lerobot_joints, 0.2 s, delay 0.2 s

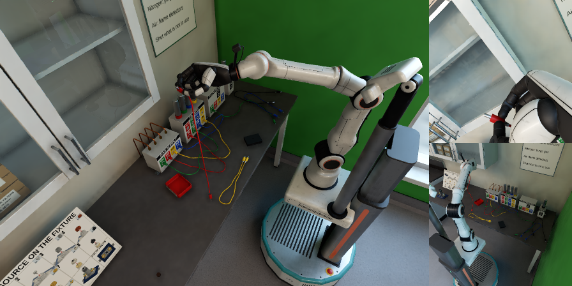R joints -25 -12 91 8 31 55, 591 346 1509, 31 90 -31, 94 -33 0, 0, tips 26 53 154, 26 80 156, 9 64 89, -14 61 79, -32 59 72. Torso joints 507. Base. Camera 70 903 2049, 39 -55 -73, -86 -51 -7
{"j1.pos": -25.2, "j2.pos": -12.5, "j3.pos": 90.8, "j4.pos": 7.7, "j5.pos": 31.1, "j6.pos": 55.4, "grip.pos": 0, "thumb_x.pos": 25.5, "thumb_y.pos": 52.6, "thumb_z.pos": 154.3, "index_x.pos": 25.9, "index_y.pos": 80.2, "index_z.pos": 155.9, "middle_x.pos": 9.3, "middle_y.pos": 64.5, "middle_z.pos": 88.7, "ring_x.pos": -14.1, "ring_y.pos": 61.1, "ring_z.pos": 79.3, "little_x.pos": -31.7, "little_y.pos": 59.4, "little_z.pos": 71.6, "t1.pos": 507.3, "forward.pos": 0.0, "left.pos": 0.0, "turn_left.pos": 0.0}

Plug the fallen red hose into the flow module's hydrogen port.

{"j1.pos": -24.2, "j2.pos": -16.2, "j3.pos": 101.6, "j4.pos": -9.6, "j5.pos": 26.9, "j6.pos": 71.8, "grip.pos": 0, "thumb_x.pos": 29.5, "thumb_y.pos": 82.7, "thumb_z.pos": 135.3, "index_x.pos": 32.9, "index_y.pos": 51.2, "index_z.pos": 134.9, "middle_x.pos": 9.3, "middle_y.pos": 64.4, "middle_z.pos": 88.8, "ring_x.pos": -14.3, "ring_y.pos": 61.0, "ring_z.pos": 79.0, "little_x.pos": -31.2, "little_y.pos": 59.4, "little_z.pos": 71.8, "t1.pos": 507.3, "forward.pos": 0.0, "left.pos": 0.0, "turn_left.pos": 0.0}
